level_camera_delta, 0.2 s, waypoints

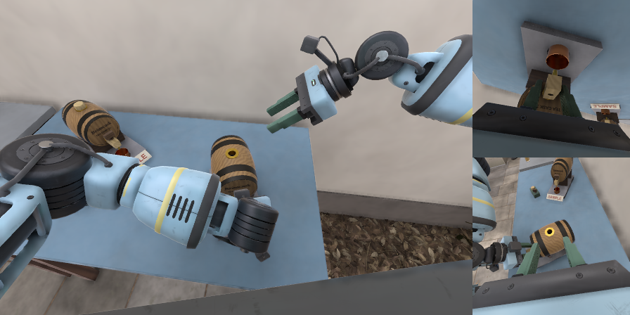R 82 303 364, -73 68 7, 8 -1 100, 46. L 8 506 263, -10 80 60, -98 1 -18, 35. Base. Camera 593, 0 77 64, 100 0 0

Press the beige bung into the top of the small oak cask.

R500500500 L503474483
